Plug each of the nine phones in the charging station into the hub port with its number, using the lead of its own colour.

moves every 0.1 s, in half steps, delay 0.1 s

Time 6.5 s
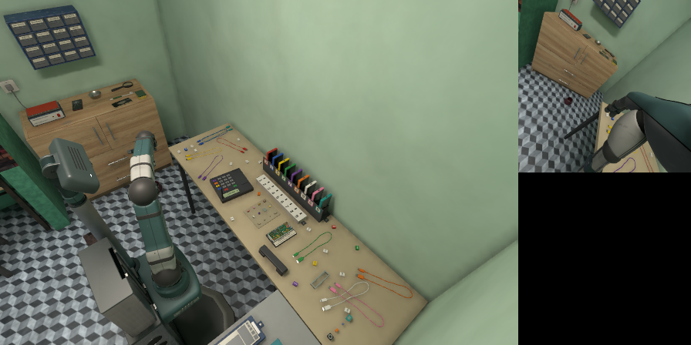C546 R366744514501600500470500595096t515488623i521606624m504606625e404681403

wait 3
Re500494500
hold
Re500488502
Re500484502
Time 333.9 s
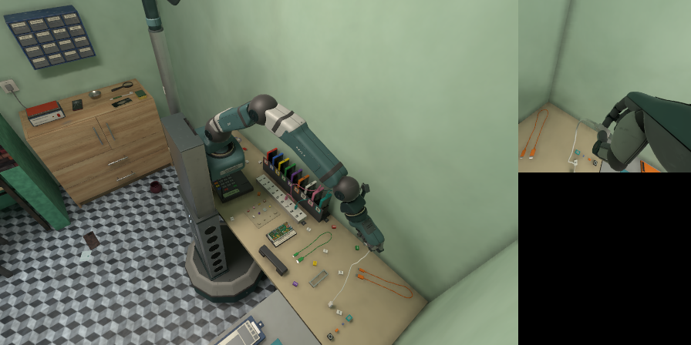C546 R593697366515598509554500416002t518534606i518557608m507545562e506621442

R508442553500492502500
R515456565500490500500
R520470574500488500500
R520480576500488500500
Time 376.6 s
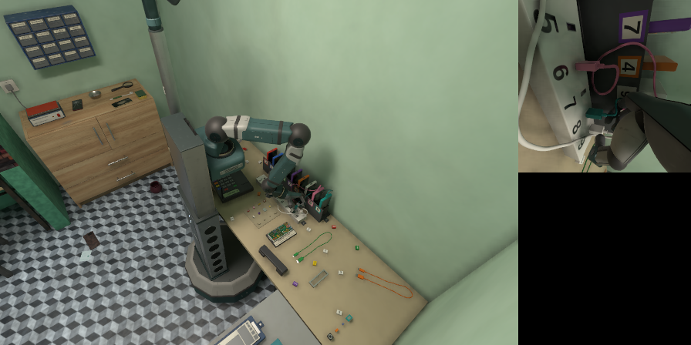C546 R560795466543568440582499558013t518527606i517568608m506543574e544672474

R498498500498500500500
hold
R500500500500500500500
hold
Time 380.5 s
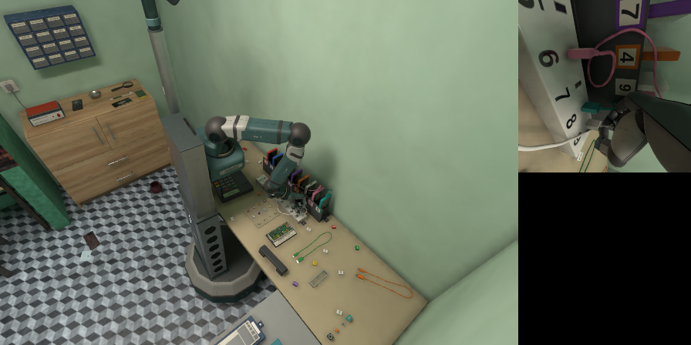C546 R563794463540569440583499555000t518541605i520549606m506544565e544670472

R496522496494498499500m500501499
R494522499492496497500
R494524499494496499500
hold
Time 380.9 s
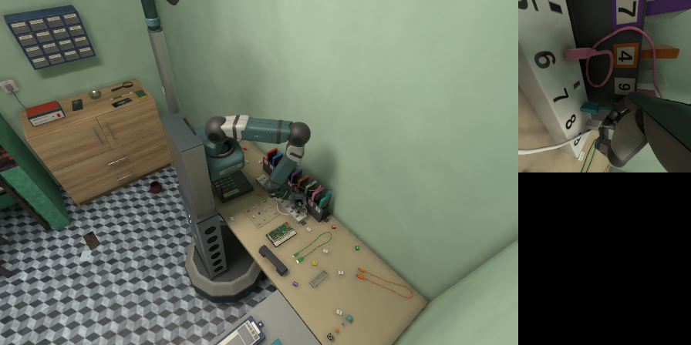C546 R563794463541569440583499555000t518541605i520549606m506545563e544670472

R494524497496498500500
hold
R494524497
hold
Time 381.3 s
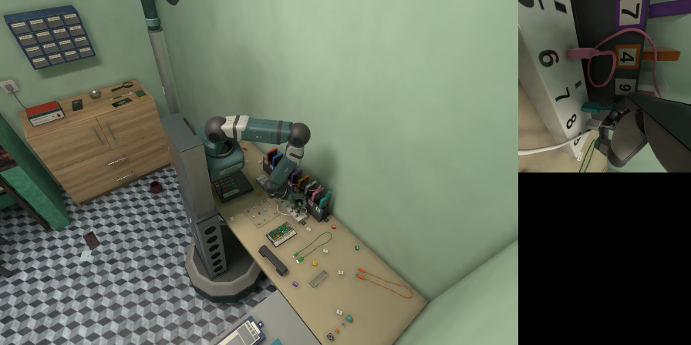C546 R563794463542568440583499556000t518541605i520549606m506545563e544671472

R496518496t502514491i503487490m500500502
R496512498t500500499i500503499m500500504
R496508498t499489502i498515501m500498508
R498504498t499486503i497517502m500499509
R498502498t500486503i498517502
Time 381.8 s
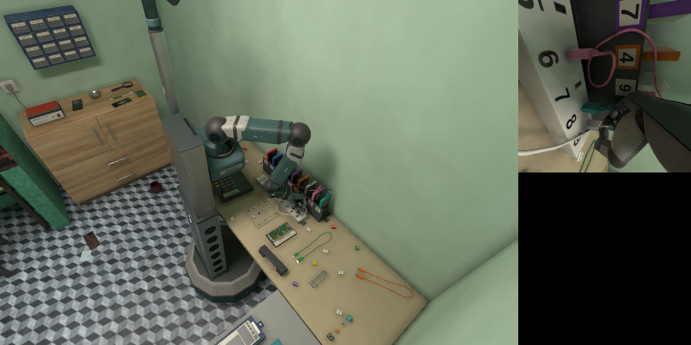C546 R563794463541568440583499556000t518539605i519553605m506544567e544671472

R500498496t500492500i498511501
R502496496t500499499i499508500m500501503
R504496498t500502499m500500503
R502494502i499505501
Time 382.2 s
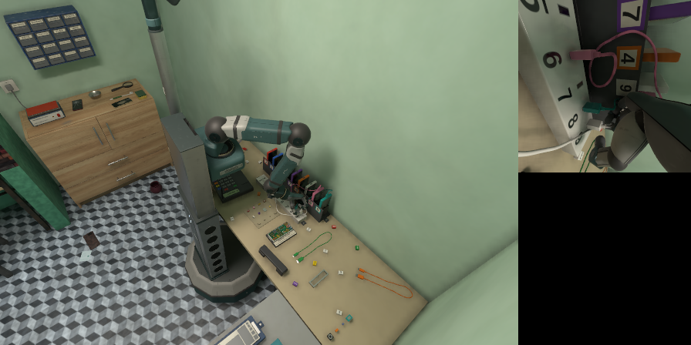C546 R563794463542568440583500557015t517526607i517567607m506544574e544671472

R500492504500500500500
R496488504500498500500i499504501
R493486507m500500499
R492488505i500502500
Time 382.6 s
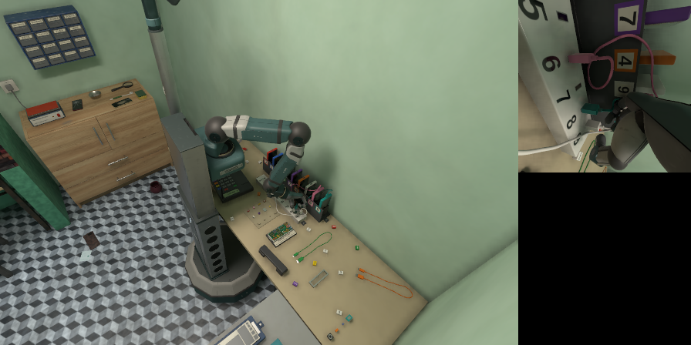C546 R562793464542568440582500557013t517528607i517568608m506543576e544670473

R492492503m500500498
Rm500500499
Ri500499500
Ri500498500
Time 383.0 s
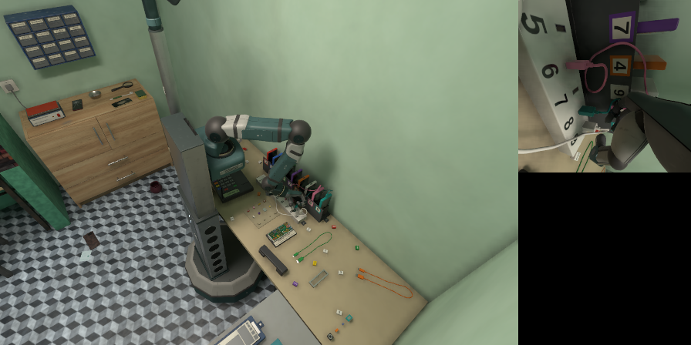C546 R560791465543568440582500558013t517528607i517570608m506543574e544669474

hold
Ri500498500
R498494500500500504500i500498500
R492470505502498520500
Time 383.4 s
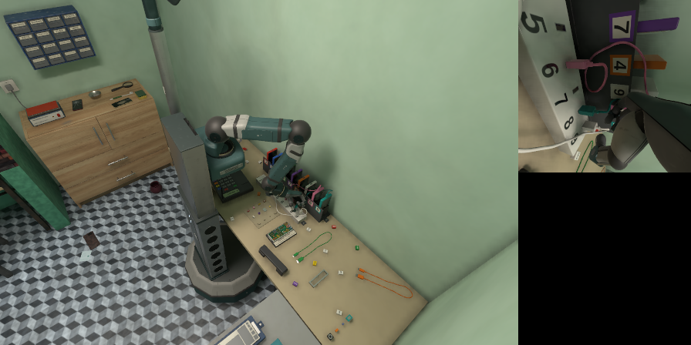C546 R560791465542568440582500558012t517528607i517567608m506543574e544669473

R481442512506498536500
R458428521513502543500
R437426529519510544500i500499500
R424432538523514544500
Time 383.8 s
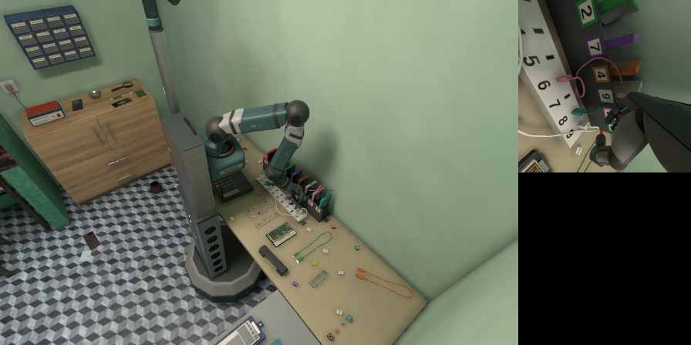C546 R553779469523580445580517558012t517528607i517566608m506543574e539647475

R420446547522518542500
R426470564524520540500
R432494582522520538500
R439510593519520532500
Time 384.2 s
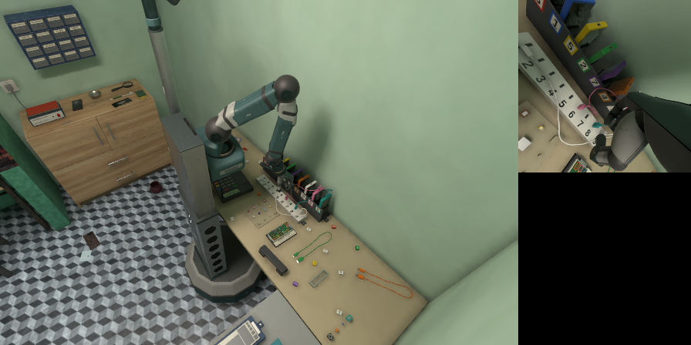C546 R536771481491591460580531552011t517528607i517565608m506543574e528626483

R444520596517520524500
R450534594518522514500
R457548587517524504500
R468554574518522496500
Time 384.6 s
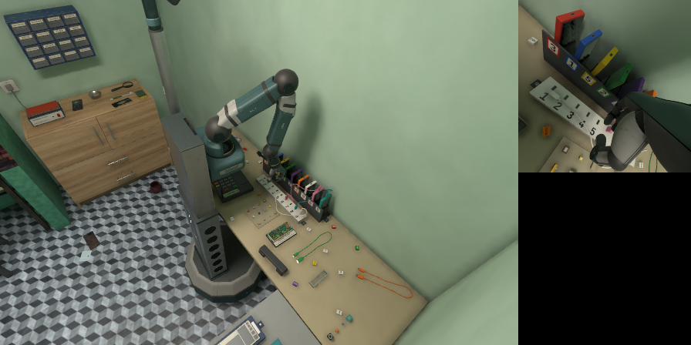C546 R524776501473593475583536543011t517528607i517565608m506543574e528628499

R476552557517520490500
R484542540518514482500
R489528525519510474500
R494514515514506478500
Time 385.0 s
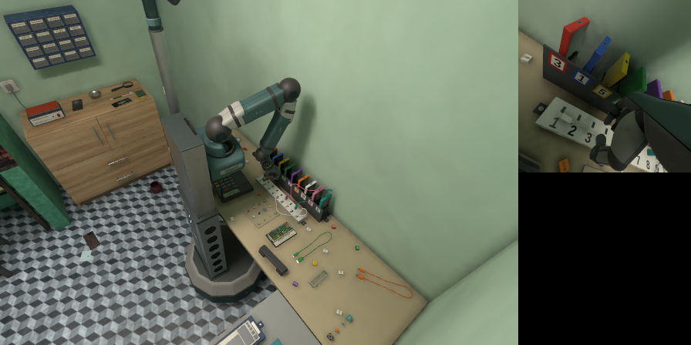C546 R520787512480597490591522536011t517528607i517565608m506543574e534644513

R497506506507502489500
R498502502504500496500
hold
hold
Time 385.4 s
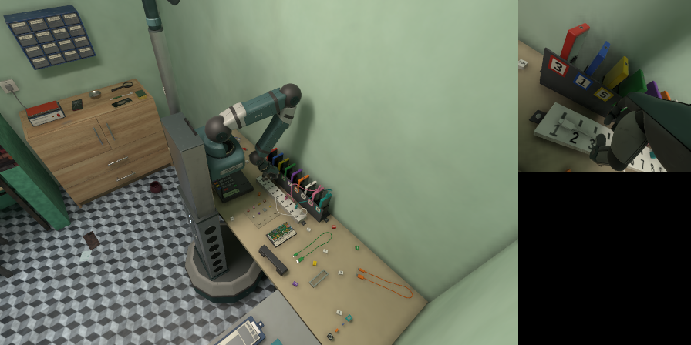C546 R519788513488599495593513535011t517528607i517565608m506543574e536652516

R500500500
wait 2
R490514515501492494500i500501500
R479530528505484489500
R472538537507482487500
R472540539507480487500
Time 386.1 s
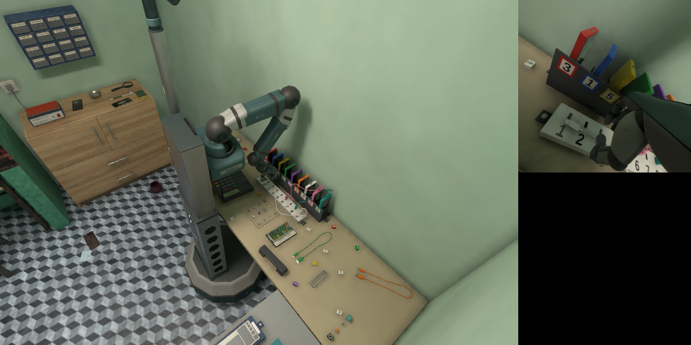C546 R517791516492600496591509541011t517528607i517566608m506543574e536659521

R477536531505484491500
R486532520503490494500
R493526509
R496520502
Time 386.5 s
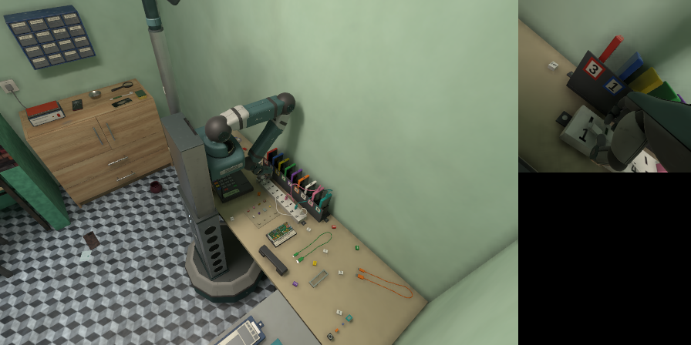C546 R513799523500600499586501551012t517528607i517566608m506543574e533672530

R500512502500500500500
hold
hold
hold
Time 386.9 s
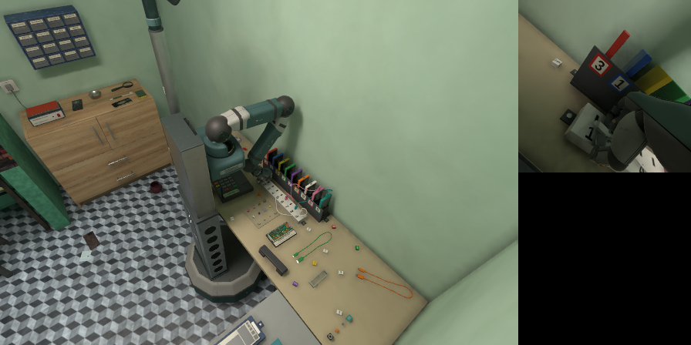C546 R513802523500600500585500552012t517528607i517566608m506543574e533676531

R500504500t500505500i500495500
R500508500
Ri500495500
R498506498i500495501
hold
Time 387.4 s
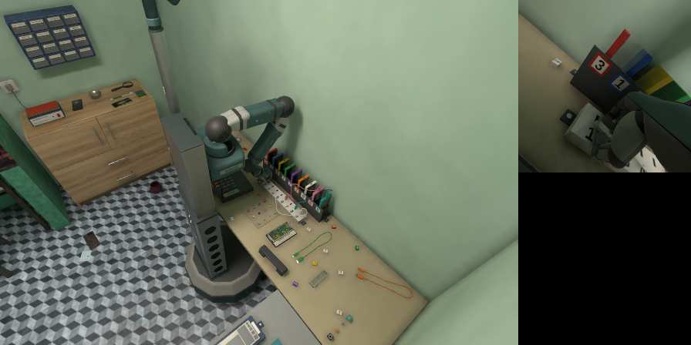C546 R513802524500600500585500552005t517532606i518562607m506543574e533676531

Rt500497500i500496501
Rt500496500i500495500
hold
Ri500496500
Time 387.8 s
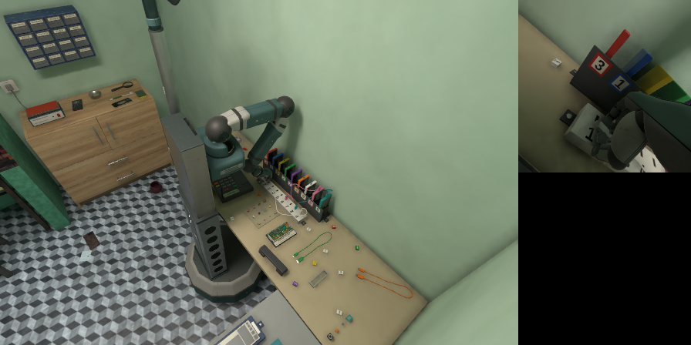C546 R513802524500600500585500552005t517531606i518557607m506543574e533676531

Ri500496501
hold
Rt500502500i500499500
Rt501510496i501494496m500500497
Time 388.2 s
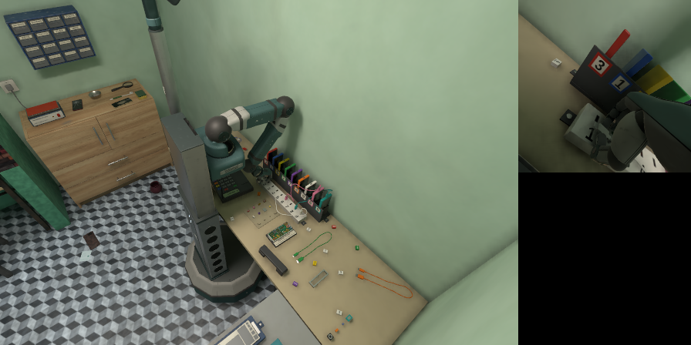C546 R513802524500600500585500552005t517529606i519554607m506543574e533676531

Rt502516492i503488492
Rt502516492i503486491m500500497
Rt501515493i503484490m500500497
Rm500500497
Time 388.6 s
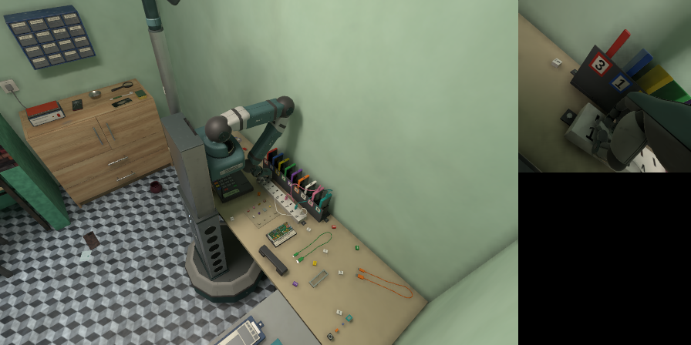C546 R513802524500600500585500552000t519534604i519555607m506543571e533676531

Rm500500497
Rm500500497
R500506500500502502500
R498506500508512503500m500500497
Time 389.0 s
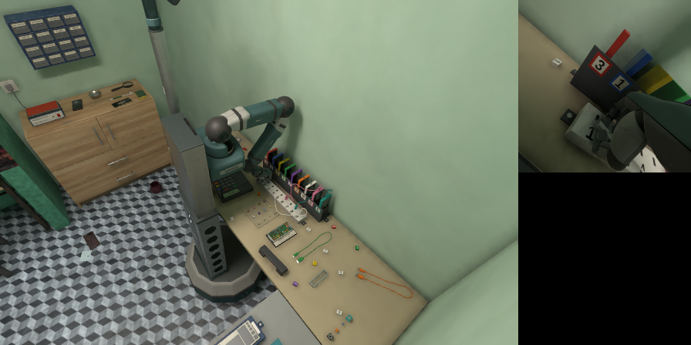C546 R513802523500600500586500552000t519535605i519556607m507544567e533676531

R498506500517526506500
R500504500521532510500i503483489m500500497
R500504500523536510500
R500504500525536509500
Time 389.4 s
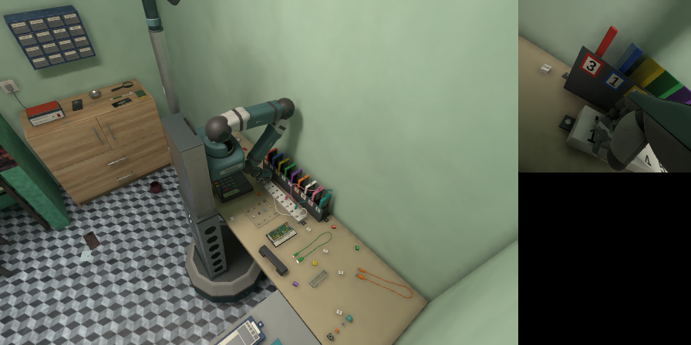C546 R513802524497599511593499538000t518535605i519556608m507544565e533679530

R500502500527536509500m500501499
R500504500529534505500
R500504500530532503500
R498504500532532503500
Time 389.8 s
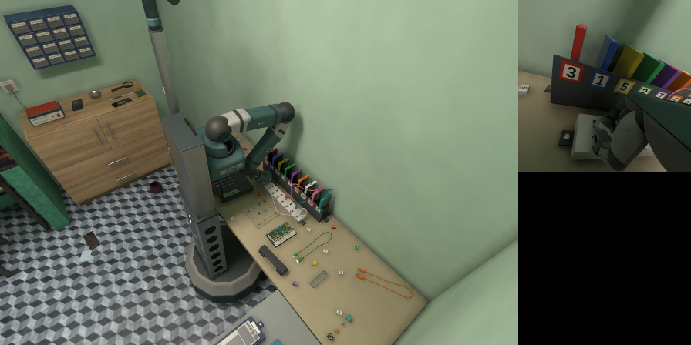C546 R513802525498594534600499509000t517535605i519555607m507544563e534686528

R498504500532530501500
R498504500534528498500
R498506500536526496500
R498506502536524494500
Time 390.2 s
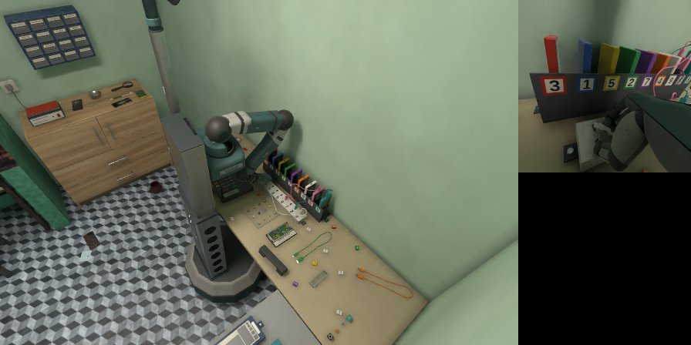C546 R513802526506584553599499489000t516535605i519555607m507545563e533694527

R500504502536520494500
R500498500528516495500
R500492500520510496500
R500484500
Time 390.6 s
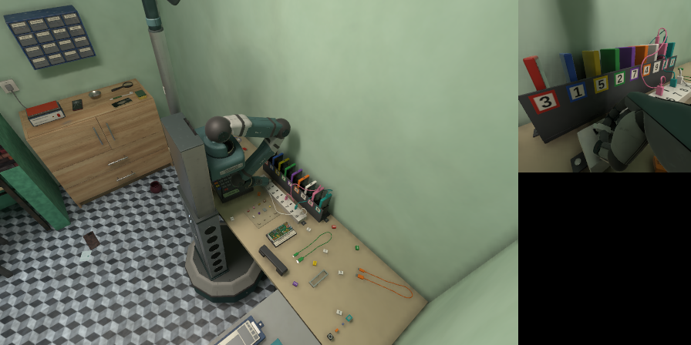C546 R513801527518569570597500475000t517535605i519555607m507545563e530705526

R500480500
R500486500
Rt503513494i504483488
hold
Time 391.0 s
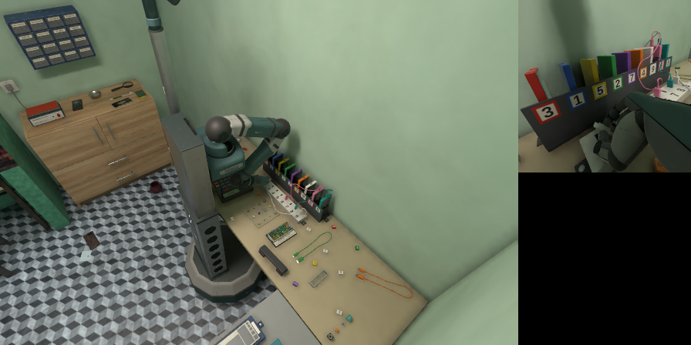C546 R513798527520566572596500473000t517535605i519555607m507545563e530704526

hold
hold
hold
hold
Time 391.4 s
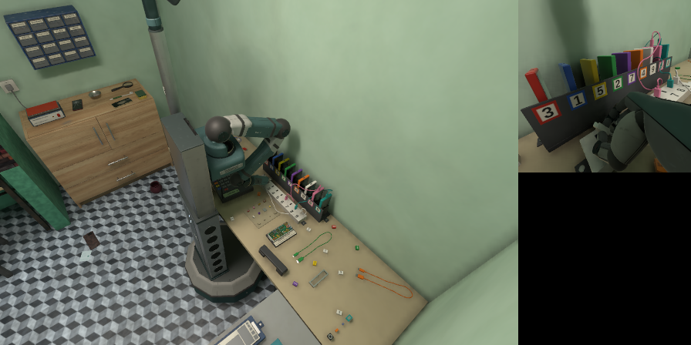C546 R513798527520566572596500473000t518534607i519554607m507545563e530704526

Rt502515491
hold
hold
R504490502486500522500
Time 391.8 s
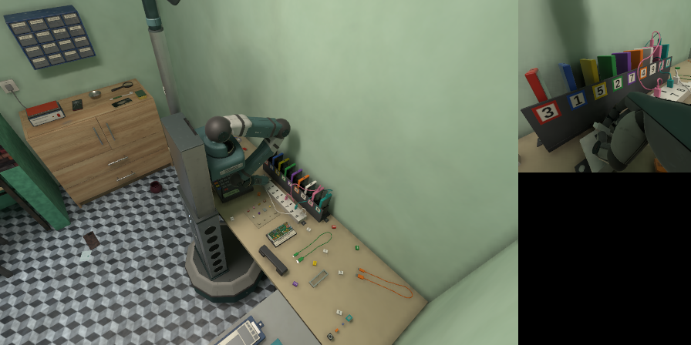C546 R513798527520566572596500473001t518534607i519554606m507545563e530704526

R508478501465496550500
R508466501454492561500
R506458499454486561500
R506450499457484555500
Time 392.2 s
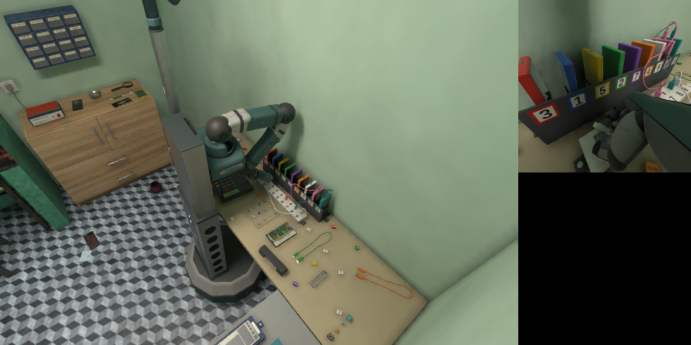C546 R514795527497582558594522473001t518534607i519554606m507545563e534677528

R508446499463480548500
R512434497468476540500
R517416492475470531500
R521402488480464520500t502516490i503485490
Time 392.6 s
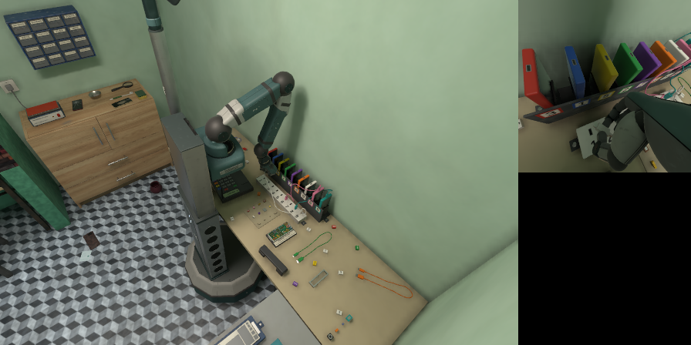C546 R514781526457586528584549478001t518534607i519554606m507545563e524632520

R520396484487462513500
R526396477493464507500
R537400470496470500500
R550412457499482492500
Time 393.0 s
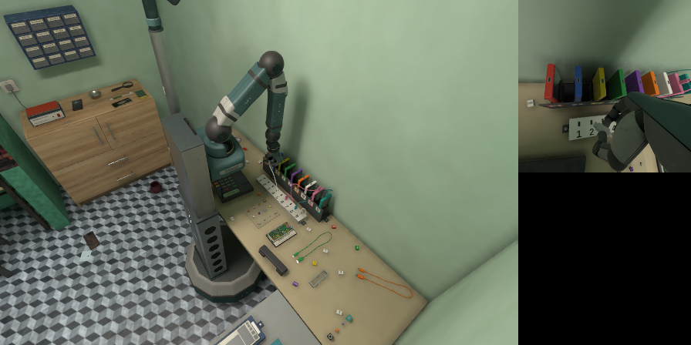C546 R518761521447584509584554493000t518534607i519554606m507545563e512614510

R561428445501494486500
R568438437502500480500
R572444434499502476500
R573458428499504474500
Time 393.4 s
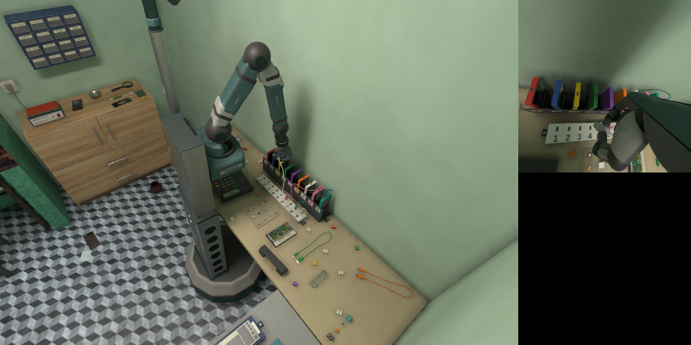C546 R533743509457590506590543500000t518534607i519554606m507545563e497601494

R576474424497506472500
R578490419497508470500
R578506417495510468500
R572514420493510469500
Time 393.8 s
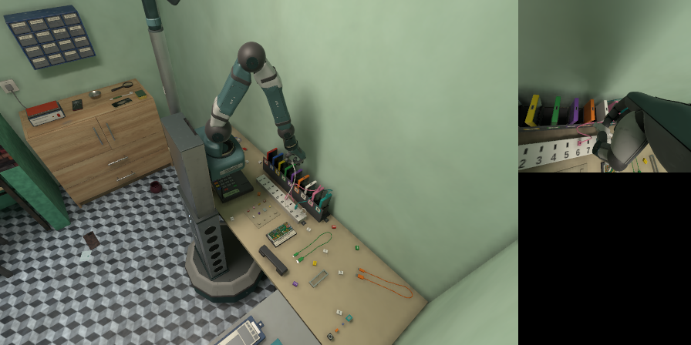C546 R550738493477597505597523494000t518534607i519554606m507545563e498601486

R567514427493510471500
R554512440494508477500
R540510456494504483500
R523508471495502488500
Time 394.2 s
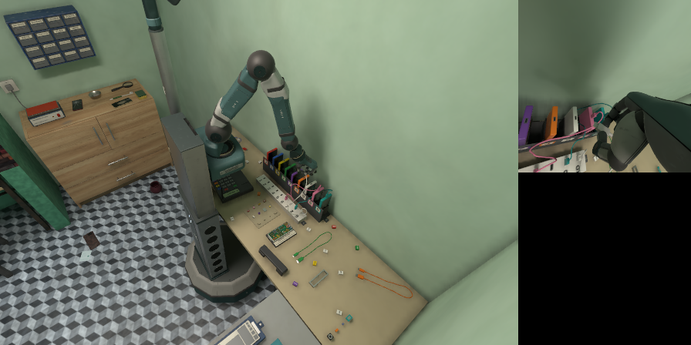C546 R562741480494600502599506488000t518534607i519554606m507545563e504605482

hold
hold
R500500500
hold
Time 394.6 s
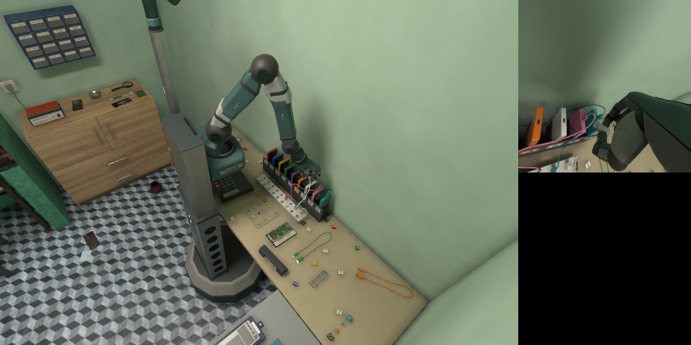C546 R565742476499600500599501487000t518534607i519554606m507545563e507606480

Ri503485491
hold
B498500496
B492500485
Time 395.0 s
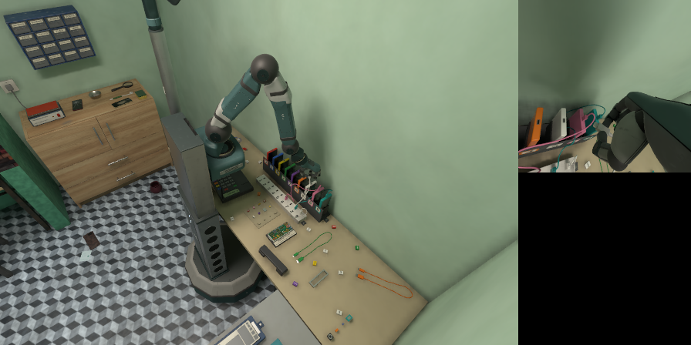C546 R566742476499600500599501487000t518534607i519554607m507545563e507606480

B483500470
R498498496 B475501456
B468502445
R498500498 B463502436
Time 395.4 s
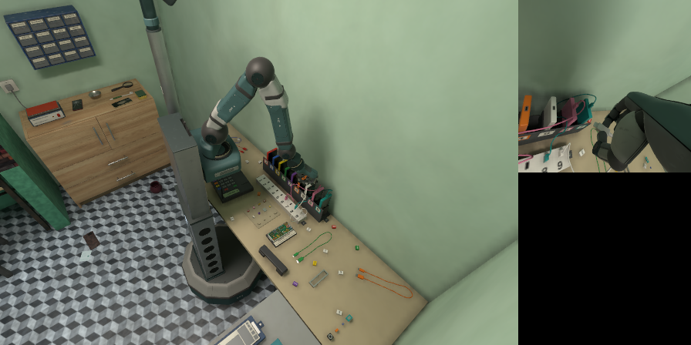C546 R559742463499600500598501479000t518534607i519554607m507545563e501606472

B460502432
B459503429
R500498500 B459503429
B462502434
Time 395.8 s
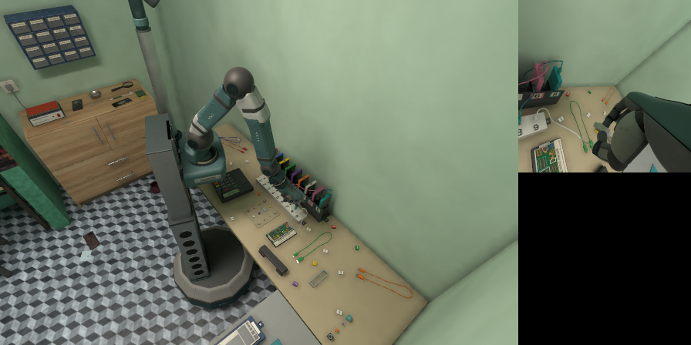C546 R535742429499600500590501456000t518534607i519554607m507545563e478606450

B466502441
B471502450
B478501462
B486501478
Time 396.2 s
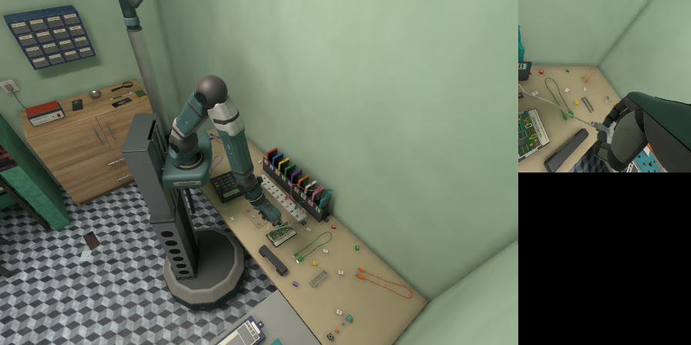C546 R514742410500600500582501443000t518534607i519554607m507545563e464606441

R502502502
B498500505
R502500500 B496500518
B492500531
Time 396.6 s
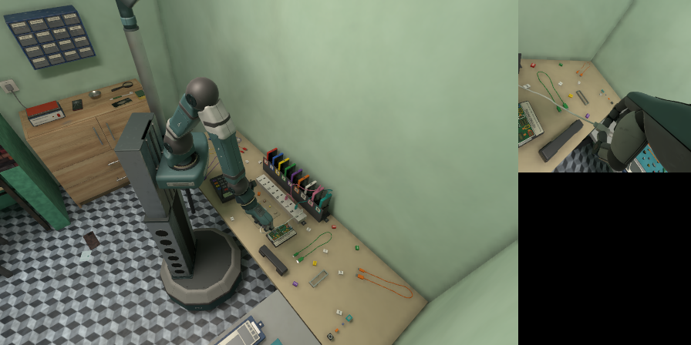C546 R509742407499600500580501440000t518534607i519554607m507545563e460606439

R496498500 B489500543
B486500554
R502500502 B484500563
B482499570
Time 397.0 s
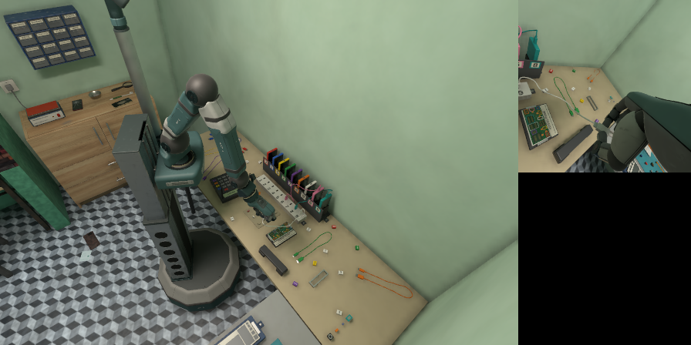C546 R511742419499600500587501450000t518534607i519554607m507545563e458606445

B481499575
B480499577
R500500500 B480499577
B481499576
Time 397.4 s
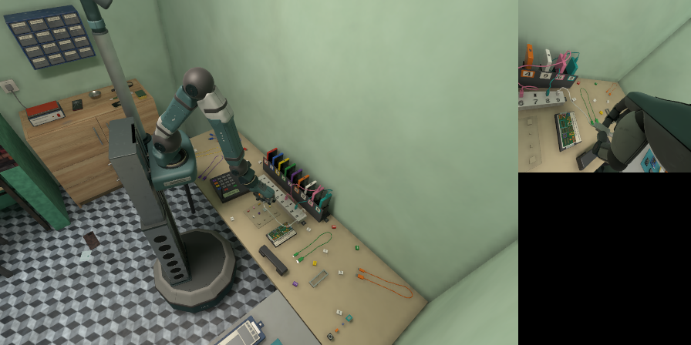C546 R511742441499600500595501470000t518534607i519554607m507545563e453606455

B482499571
B483499564
R500500500500500500500 B485499556
R500500500 B489500545
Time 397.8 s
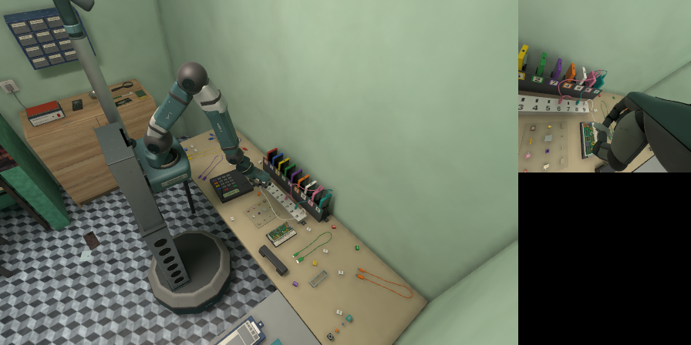C546 R506742463499600500600501491000t518534607i519554607m507545563e447606464

B492500532
B495500519
R502500500 B499500508
R500500498 B508500503
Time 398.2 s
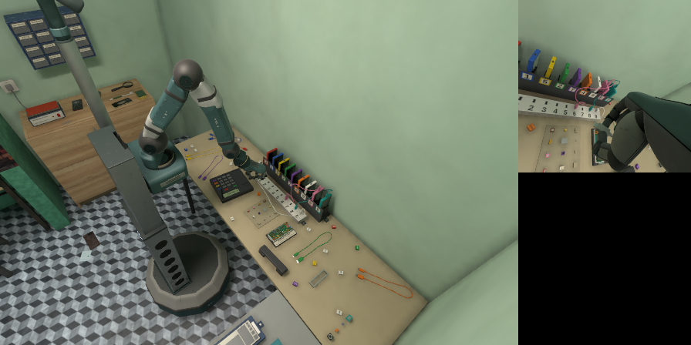C546 R502742473500600500600500502000t518534607i519554607m507545563e443606468

B520500504
B534500508
B546500510
B555500513
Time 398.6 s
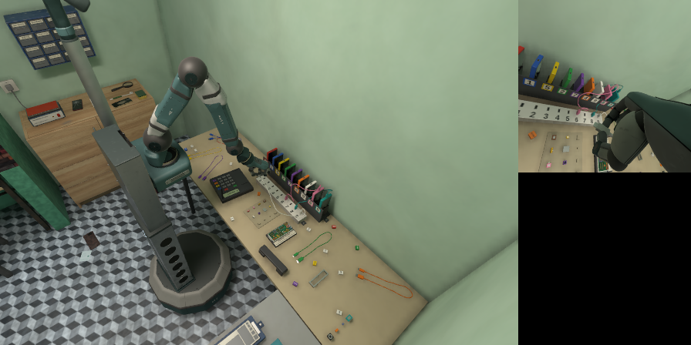C546 R507742480500600500600500504000t518534607i519554607m507545563e449606475

B560501516
B561501518
B559501517
B554500515
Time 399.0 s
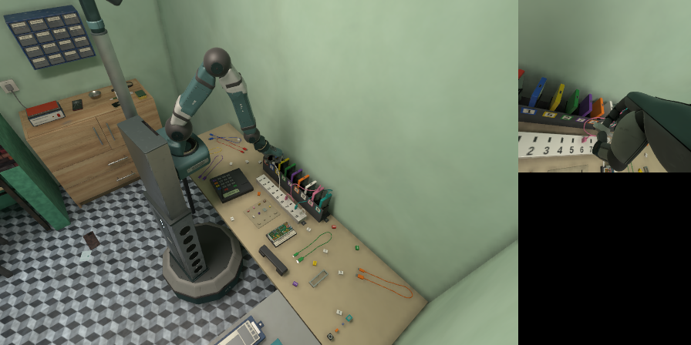C546 R527742506499600500600501509000t518534607i519554607m507545563e471606500

B547500513
Rt502516489i503485491 B536500511
B523500508
hold
